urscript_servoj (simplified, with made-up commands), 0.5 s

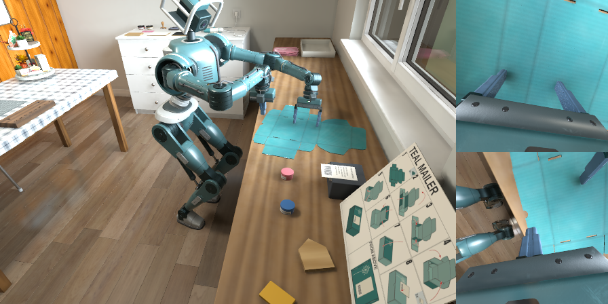R joints 89 30 -89 111 90 -82 -10, 399 -42 86, 2 17 -99, 100 1 2, 0. L joints 78 13 -82 52 92 -77 -53, 596 44 17, 0 -31 -95, -100 -1 0, 100. Torso joints 275. Base. Camera 722 -1252 694, -33 76 -56, 93 37 -4
right: servoj([1.5523, 0.5300, -1.5466, 1.9344, 1.5729, -1.4231, -0.1747])
right: rq_move(255)
left: servoj([1.3689, 0.2274, -1.4261, 0.9134, 1.6024, -1.3356, -0.9204])
left: rq_move(24)
set_torso([0.275])
set_base([0.000, 0.000, 0.0000])

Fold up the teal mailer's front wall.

right: servoj([1.5079, 0.4132, -1.6728, 1.9821, 1.4559, -1.4854, -0.0022])
left: servoj([1.3547, 0.2200, -1.4326, 0.9001, 1.5978, -1.3254, -0.9316])
left: rq_move(23)
set_base([0.000, 0.000, 0.0001])
